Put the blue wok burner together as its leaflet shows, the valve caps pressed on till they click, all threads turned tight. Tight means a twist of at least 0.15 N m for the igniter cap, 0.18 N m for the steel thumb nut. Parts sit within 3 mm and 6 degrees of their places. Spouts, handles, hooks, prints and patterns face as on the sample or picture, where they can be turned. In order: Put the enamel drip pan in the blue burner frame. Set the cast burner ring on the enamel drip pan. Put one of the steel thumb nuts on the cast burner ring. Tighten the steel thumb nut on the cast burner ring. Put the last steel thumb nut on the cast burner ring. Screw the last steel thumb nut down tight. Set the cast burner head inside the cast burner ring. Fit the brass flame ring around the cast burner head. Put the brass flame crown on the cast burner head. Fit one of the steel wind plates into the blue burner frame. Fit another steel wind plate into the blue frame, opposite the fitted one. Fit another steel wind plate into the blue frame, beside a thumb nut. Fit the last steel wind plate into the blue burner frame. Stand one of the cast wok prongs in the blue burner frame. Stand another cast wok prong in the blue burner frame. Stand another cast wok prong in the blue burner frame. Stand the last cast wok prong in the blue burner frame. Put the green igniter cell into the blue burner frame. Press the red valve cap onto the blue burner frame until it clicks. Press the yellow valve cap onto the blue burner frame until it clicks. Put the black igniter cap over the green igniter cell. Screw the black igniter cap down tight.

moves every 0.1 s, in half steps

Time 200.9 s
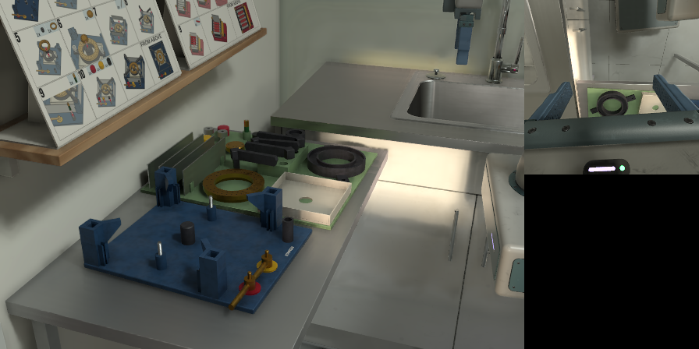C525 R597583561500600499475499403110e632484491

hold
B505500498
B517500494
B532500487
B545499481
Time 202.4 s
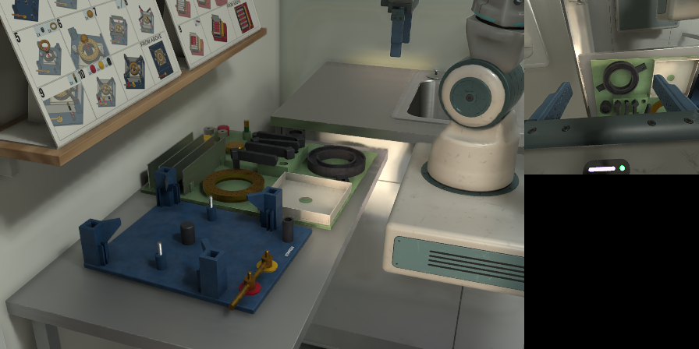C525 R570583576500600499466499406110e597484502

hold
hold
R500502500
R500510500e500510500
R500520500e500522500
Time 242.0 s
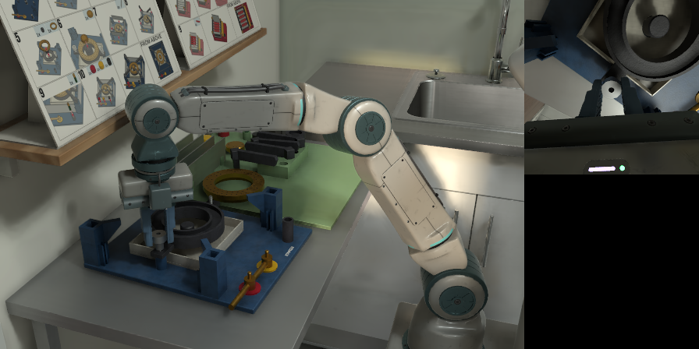C525 R454638476497600503597502524024e538596503

R500498500491608508500
R501498503491608508500
R501498503493608508500
R501498503495608509500
R501498503496608507500
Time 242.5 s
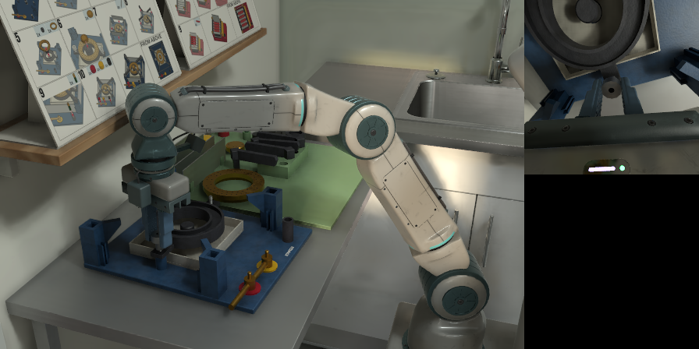C525 R454638476497600501572502431024e539595500

R501496503496610507500
R501496503496610505500
R502496501496608505500
R502496501497608503500
R502496501495608503500
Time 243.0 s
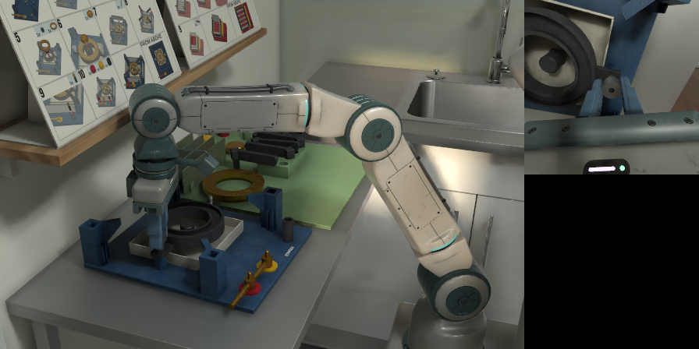C525 R454638476496600502479501402024e541594496

R502496501492608504500
R502496501492608504500
R502496501491608503500
R502496501490608505500
R502496501490608505500
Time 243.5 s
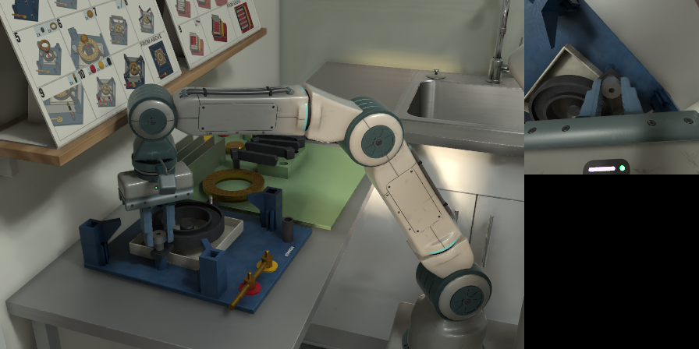C525 R454638476497600503406498465024e541595493

R502496501491608508500
R502496501491608508500
R502496501491608508500
R502496501493608508500
R500496500496608507500
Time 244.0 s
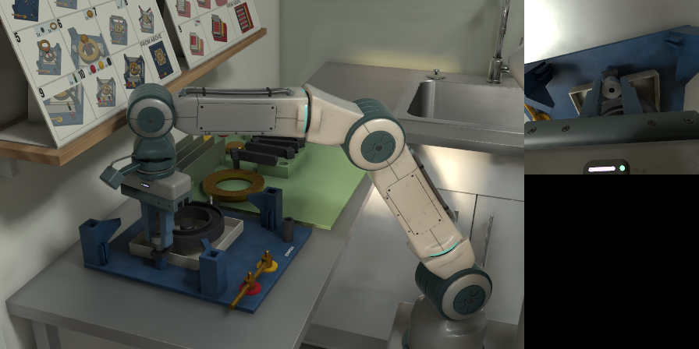C525 R454638476498600501421498561023e542595490

R500496500496608507500
R500496500498586506500
R499496502501542504500
hold
hold
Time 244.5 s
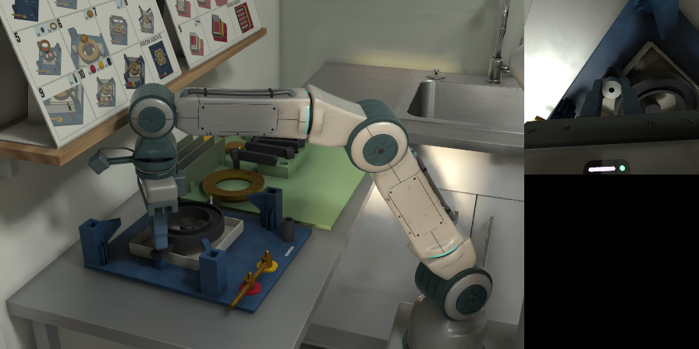C525 R454638476497600501468498595023e542594488

hold
hold
R502494501
R502492501
hold
hold
R501492503501500503515
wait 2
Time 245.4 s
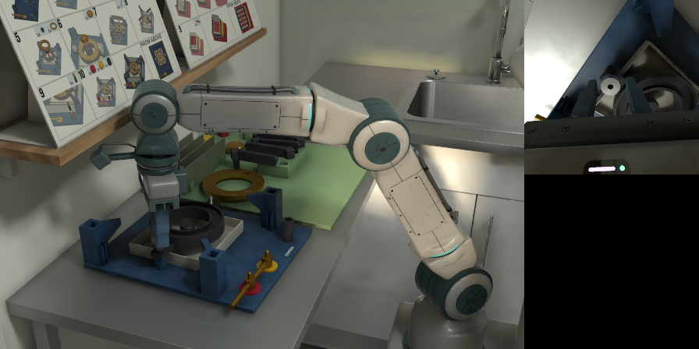C525 R454637476495600501468498595038e543594488

R499502497
R500502500503476499500
R500502500504432499500
R500500500507400498500
R500498500507390498500
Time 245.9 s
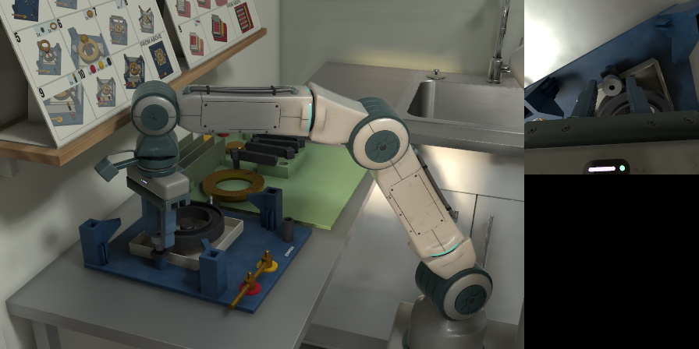C525 R454637476495600502424495565038e543594489

R500500500505390497500
R500500500505390497500
R500500500507390498500
R500500500507390498500
R499500502505390497500
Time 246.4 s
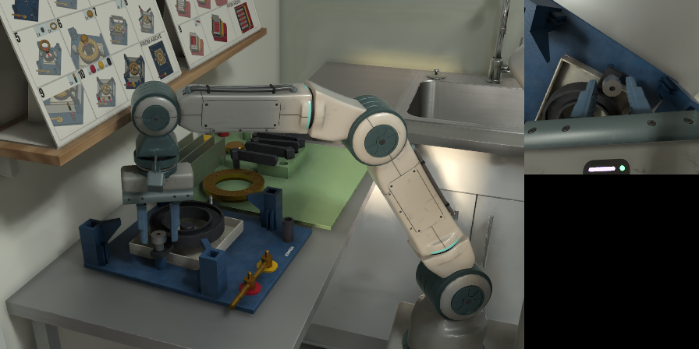C525 R454637476495600502405496468038e542594492

R500500500505388497500
R500500500507388498500
R502500501507390498500
R500500500505390497500
R500500500505390497500e494502519
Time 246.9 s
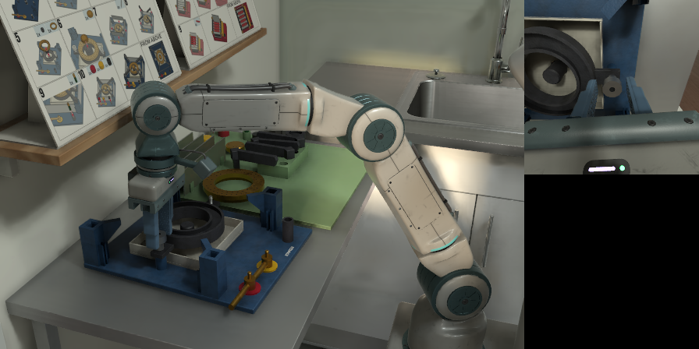C525 R454637476495600501479500402038e542594496

R500500500507390498500
R499500502507390498500
R500500500507388498500
R500500500507388498500
R500500500507390498500
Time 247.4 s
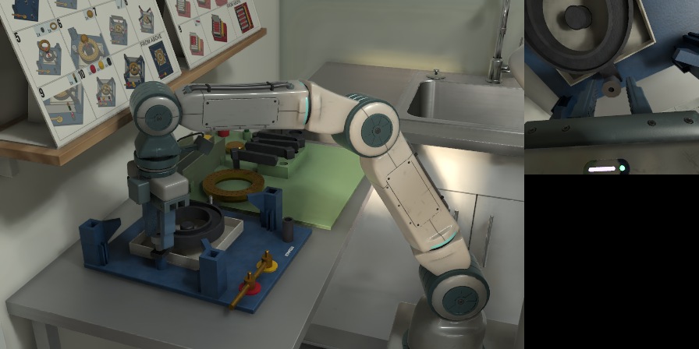C525 R454637476495600501573504432038e541594500

R500500500507390498500
R500500500507390498500
R500500500505390497500
R499500502505390497500
R500500500507388498500
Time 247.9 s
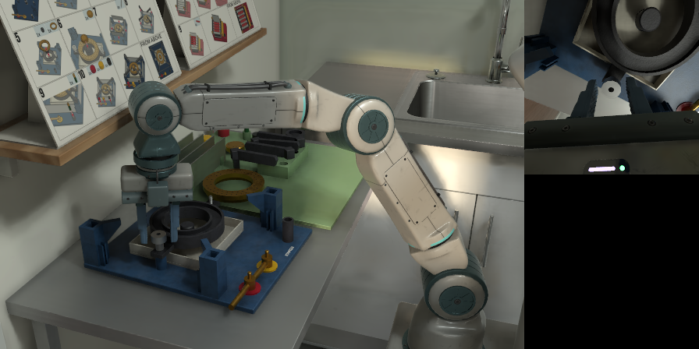C525 R454637476495600501596504528038e539595503

R501500498507388498500
R500500500507390498500
R500500500507390498500
R500500500507390498500
R500500500505390497500
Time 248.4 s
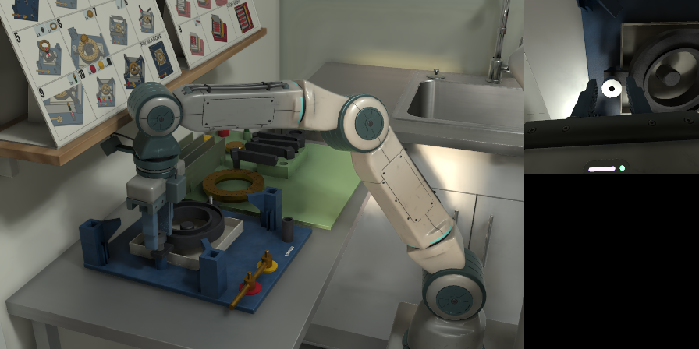C525 R454637476495600502525500597038e537596507

R500500500505390497500e488510524
R500500500505414497500
R499500502503458499500
hold
hold
R500500500500500500500
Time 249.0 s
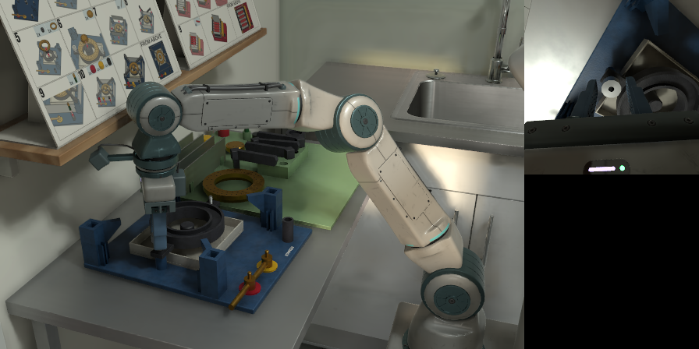C525 R454637476495600501476497597038e536598510

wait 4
R501502498
hold
hold
R502500501
hold
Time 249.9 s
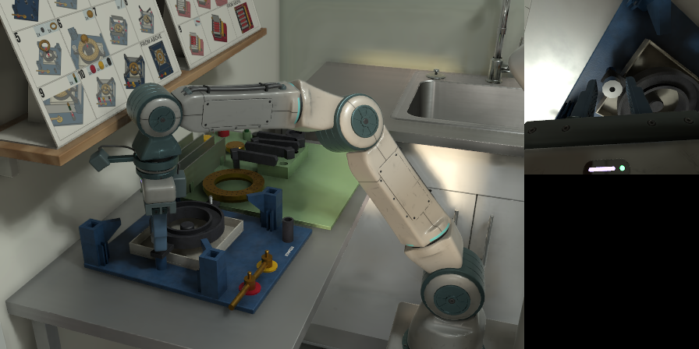C525 R454638476496600502476497597038e536598510

R500500500500500500462
hold
hold
hold
R500500500500508500500
R500500500497546501500
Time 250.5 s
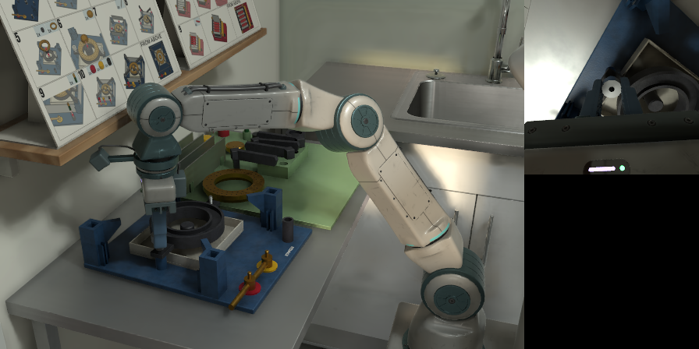C525 R454638476496600501476497597023e536598510

R500500500495586503500
R500500500495606503500
R500500500493610502500
R500500500492610504500
R500500500492610506500
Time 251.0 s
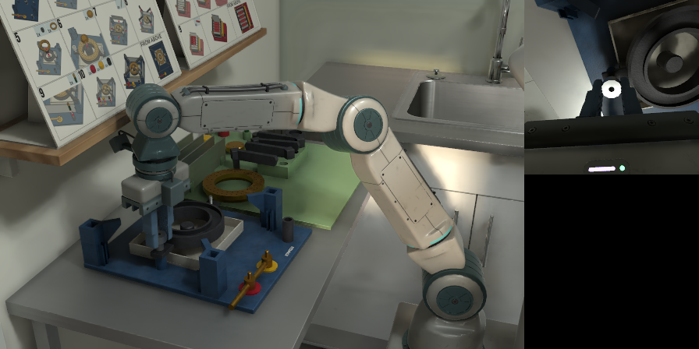C525 R454638476496600503564500577023e537597506

R500498500492612506500
R500498500492612506500
R500498500491610508500
R500498500491610508500
R500498500491610508500
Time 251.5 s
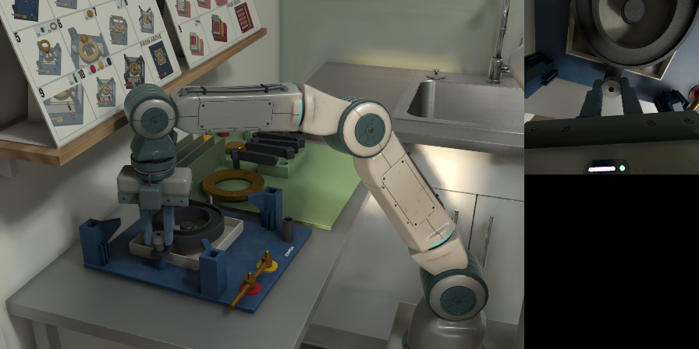C525 R454638476498600503600502494023e538596502

R502498501493610508500
R502498501495612509500
R502498501496612507500
R502498501496610507500
R502496501496610505500
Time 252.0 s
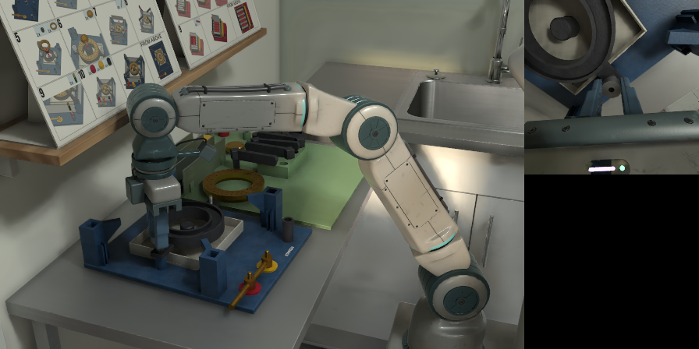C525 R454638476497600501537502407023e540595499

R502496501494610505500
R502496501494610505500
R502496501494612505500
R502496501492612504500
R503496499492610504500
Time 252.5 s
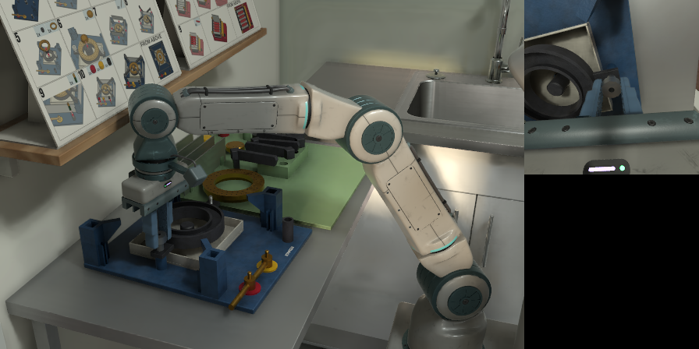C525 R454638476496600503439500421023e541594495

R503496499490610505500
R503496499490610505500
R503496499489610507500
R503496499491610508500
R501496498491612508500
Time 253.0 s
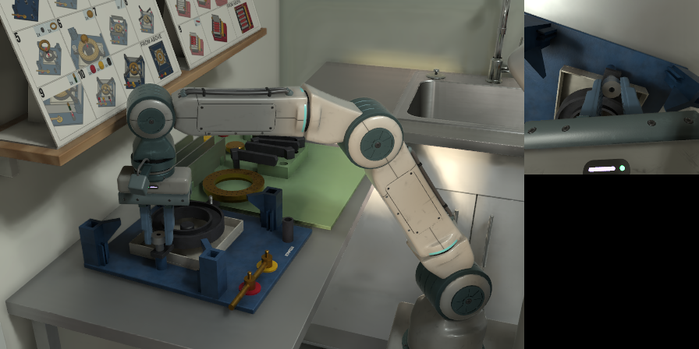C525 R454638476498600503401498512023e541595491

R501496498493612508500
R500496500493610508500
R500496500495610509500
R500496500495604509500
R500496500498566506500
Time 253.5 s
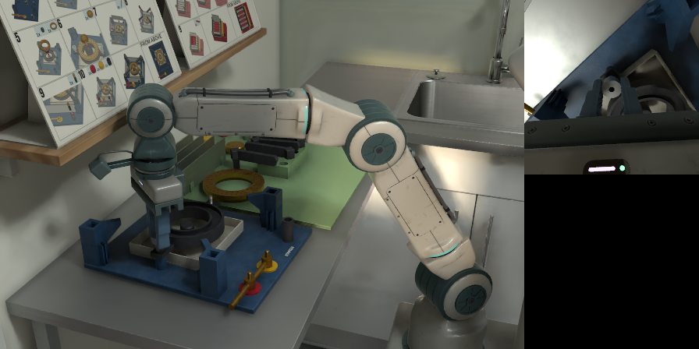C525 R454638476497600501458498591023e542595488

hold
hold
hold
R500496500501500504515
hold
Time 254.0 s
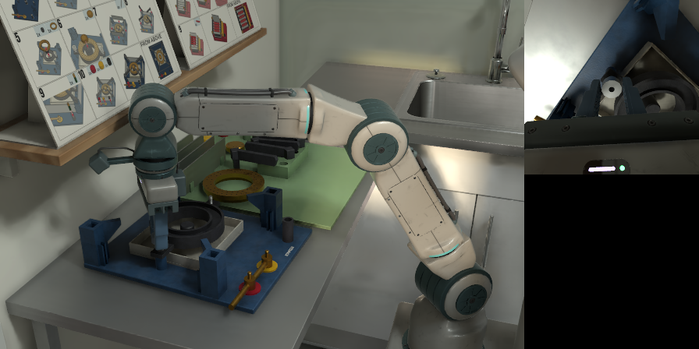C525 R454638476496600501468498595038e542594488

hold
R500500500502500501500
R500500500503476499500
R500500500504432499500
R499502502505400497500
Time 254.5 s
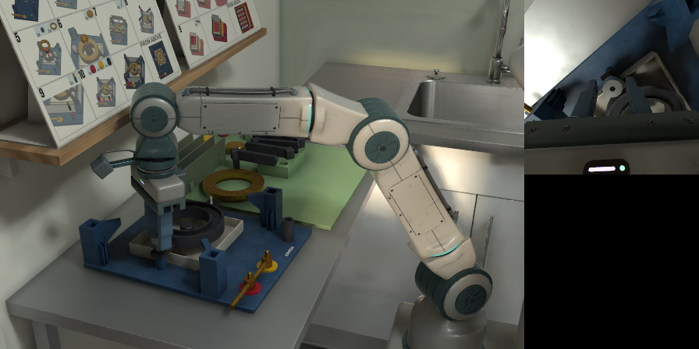C525 R454638476495600501439496579038e543594489

R501500503507390498500
R500500500507390498500
R501498498505390497500
R500500500505388497500
R499500502507388498500
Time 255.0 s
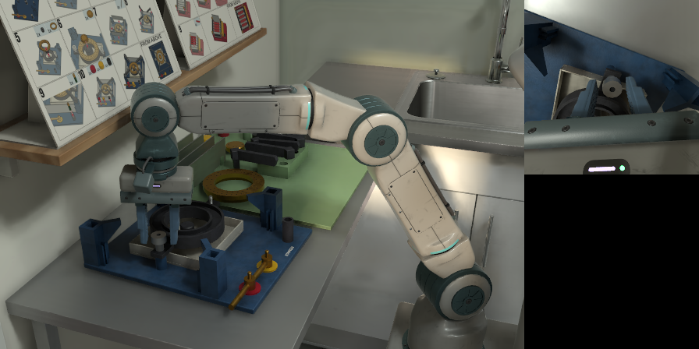C525 R454638476495600501401496487038e542594492

R500500500507390498500
R500500500505390497500
R500500500505390497500
R500500500507390498500
R500500500507390498500
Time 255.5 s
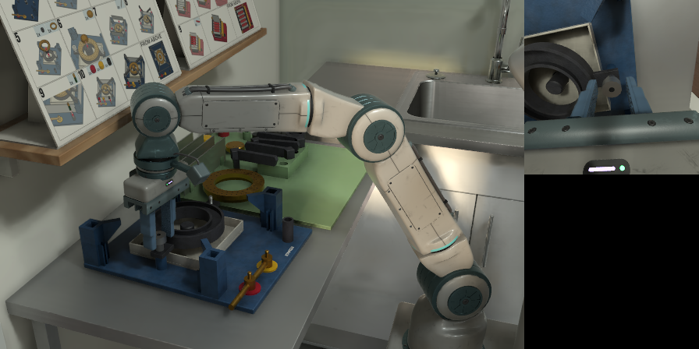C525 R454638476495600502460500408038e542594495

R500500500505388497500
R500500500507388498500
R500500500507390498500
R500500500507390498500
R499500502507390498500
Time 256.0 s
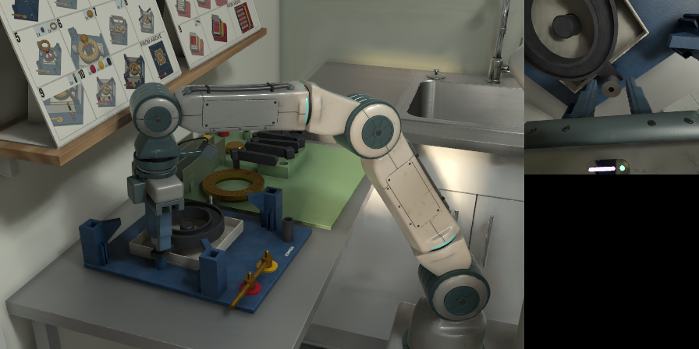C525 R454638476495600501558504419038e541594499

R502500501507390498500
R500500500506390495500
R500500500506390495500e490504520
R500500500507388498500
R502500501506388500500
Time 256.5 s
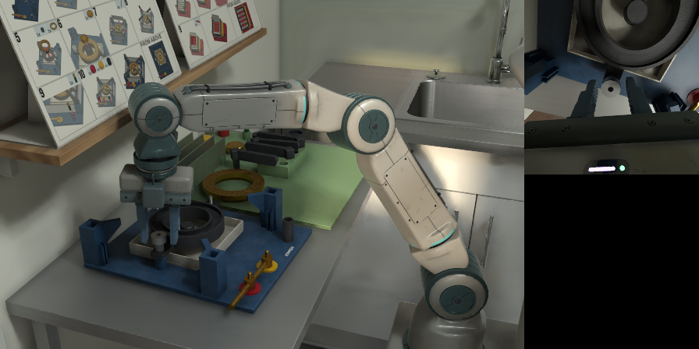C525 R454638476496600502600504509038e539595503

R500500500505390497500
R500500500505390497500
R498500499507390498500
R500500500507390498500
R500500500505390497500
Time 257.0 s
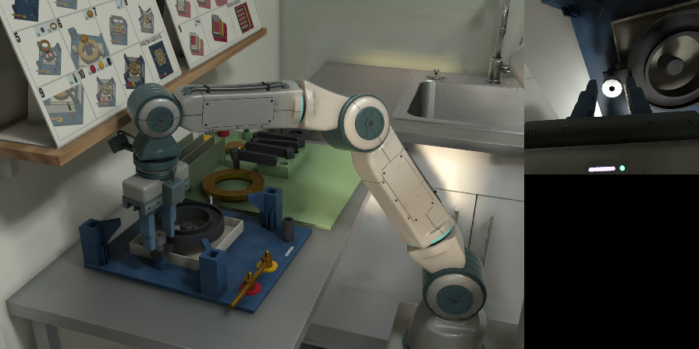C525 R454638476496600502544500590038e538596507

R500500500505390497500
R500500500507388498500
R500500500504414499500
R500500500503458499500
hold
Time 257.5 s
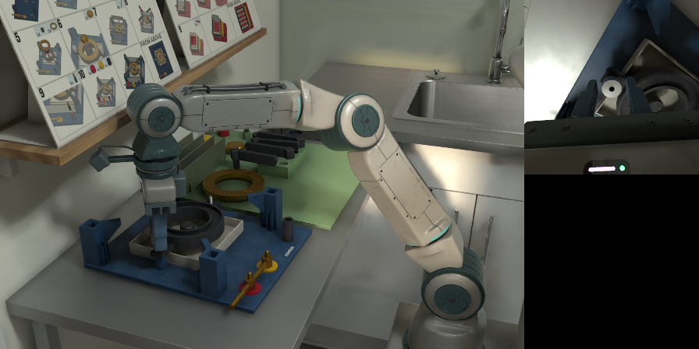C525 R454638476495600502475497597038e536597510

hold
hold
R500500500500500500462
hold
hold
hold
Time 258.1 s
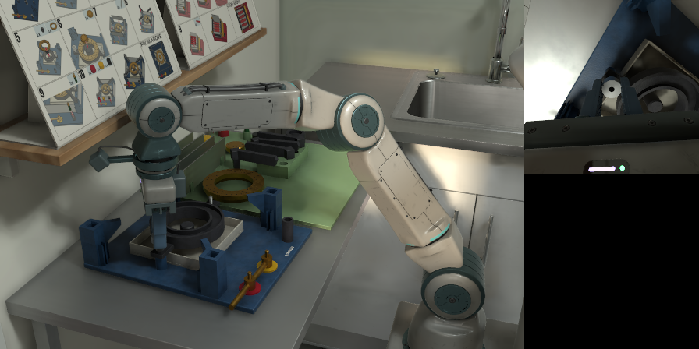C525 R454638476496600502475497597023e536597510

R500500500497524501500
R500500500495568503500
R500500500495600503500
R500498500495610503500
R500498500493612502500
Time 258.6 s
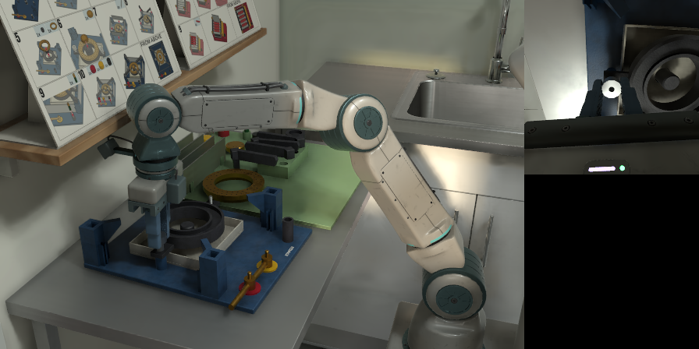C525 R454638476496600503538499593023e537596507

R500498500492612504500
R500498500492610506500
R500498500492610506500
R501498498491610508500
R500498500491612508500
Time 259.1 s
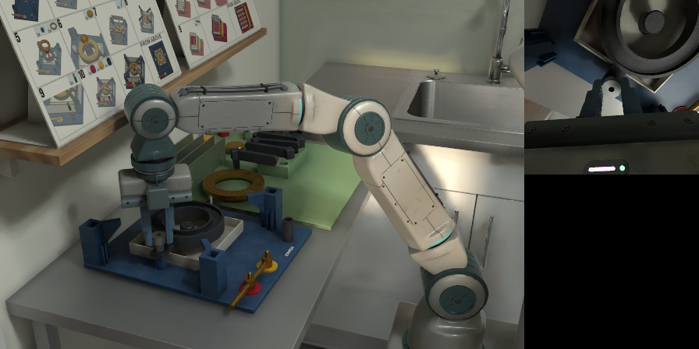C525 R454638476498600503599502515023e538596502

R500498500491612508500
R500498500493610508500
R500498500495610509500
R500498500496612507500
R500496500496612507500
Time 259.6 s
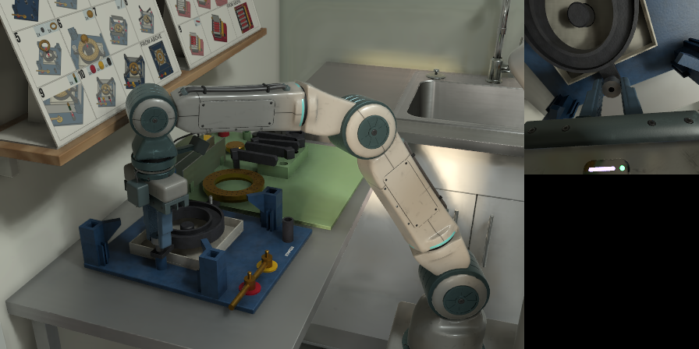C525 R454638476498600501563503422023e539595499

R500496500496610507500
R502496501496610507500
R502496501496610507500
R502496501494612505500
R502496501492612504500
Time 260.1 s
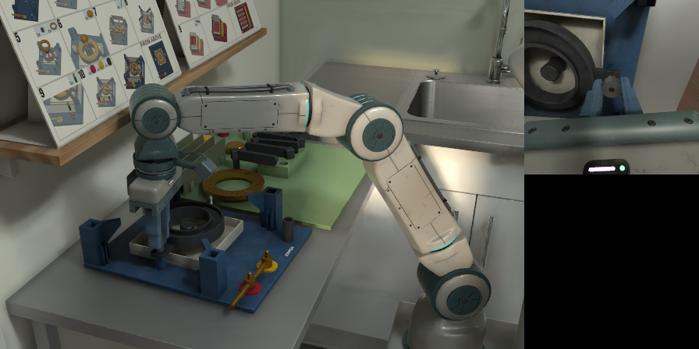C525 R454638476496600502466501406023e541594496

R502496501492610504500
R502496501491610503500
R502496501490612505500
R502496501490612505500
R502496501491610508500
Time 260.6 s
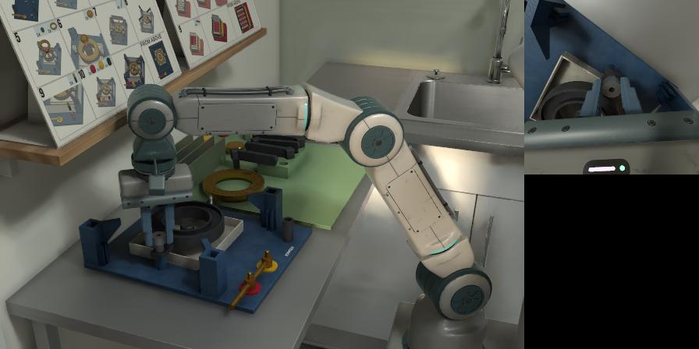C525 R454638476498600503402498482023e541594492

R502496501491610508500
R502496501491612508500
R502496501493612508500
R502496501496610507500
R502496501496610507500
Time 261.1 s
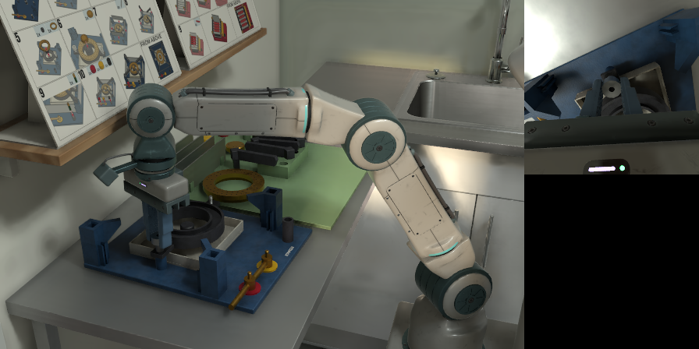C525 R454638476498600501434498575023e542594489

R502496501496586505500
R502496501499544504500
hold
R502496501501500503500
hold
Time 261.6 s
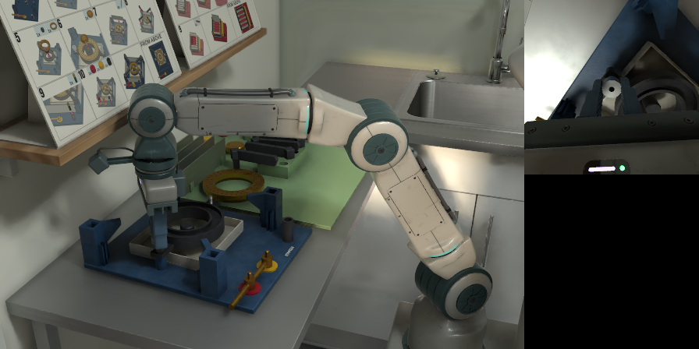C525 R454638476497600501469498595023e542594488

R502496501501498503515
hold
hold
hold
R500500500502476501500
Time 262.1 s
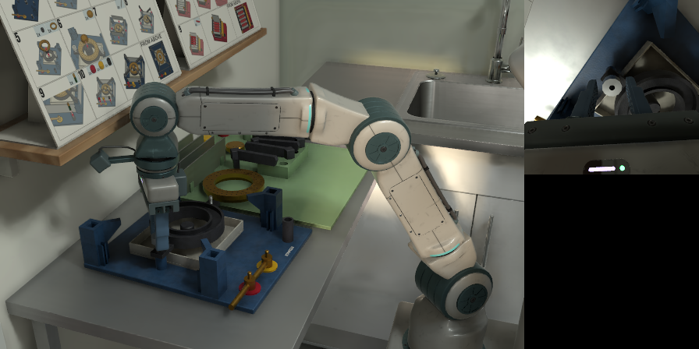C525 R454638476496600501468497595038e543594488

R500500500504432499500
R499500502505400497500
R499500502505390497500
R500500500507390498500
R500500500507390498500
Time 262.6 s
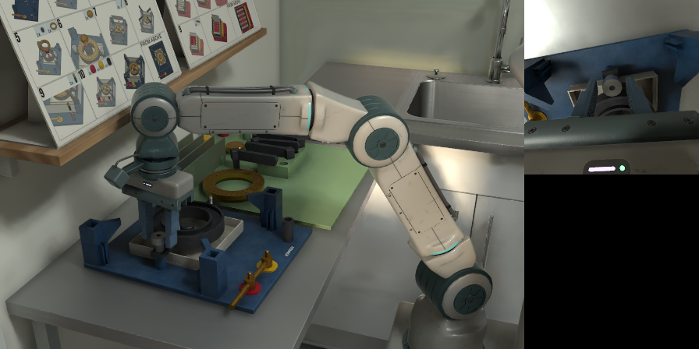C525 R454638476496600502408495539038e543594490

R500500500505388497500
R500498500505388497500
R500498500507390498500
R500500500507390498500
R500500500505390497500
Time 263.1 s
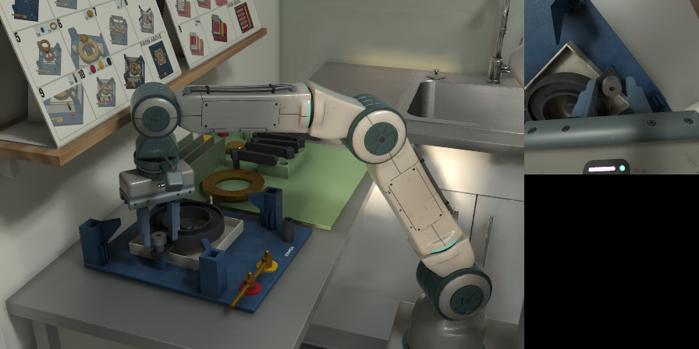C525 R454638476495600502420497441038e542594494

R500500500505390497500
R500500500507390498500
R500500500507388498500e494504519
R500500500505388497500
R499500502505390497500
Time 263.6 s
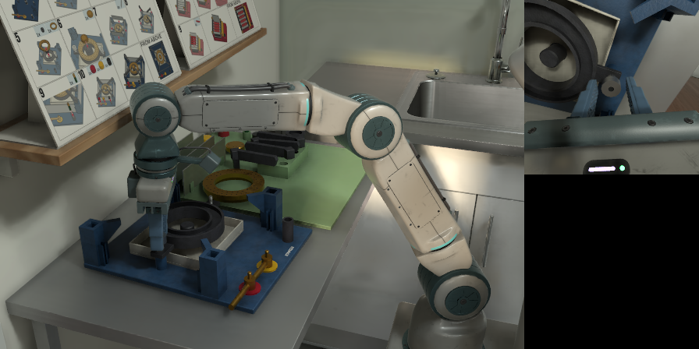C525 R454638476495600501510502401038e541594498

R500500500507390498500
R500500500507390498500
R500500500507390498500
R500500500507390498500
R502500501507388498500
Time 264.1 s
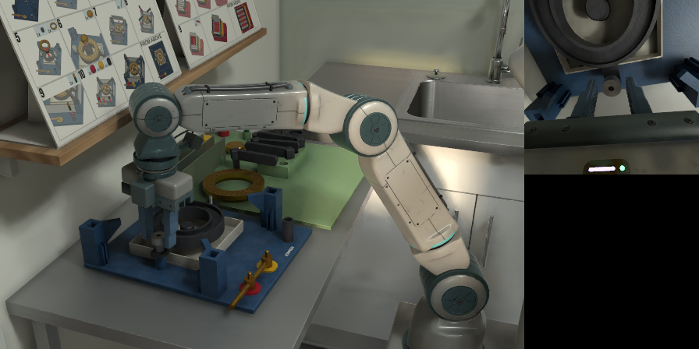C525 R454638476495600502590505457038e540595501

R500500500505388497500
R499500502505390497500
R500502500507390498500
R501500498507390498500
R500500500507390498500
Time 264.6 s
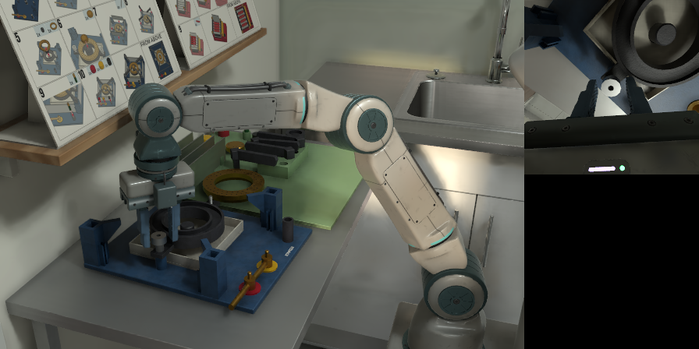C525 R454638476495600502583503556038e538596505

R499500502505390497500
R500500500505388497500
R500500500507388498500
R500500500507390498500
R500500500505416497500
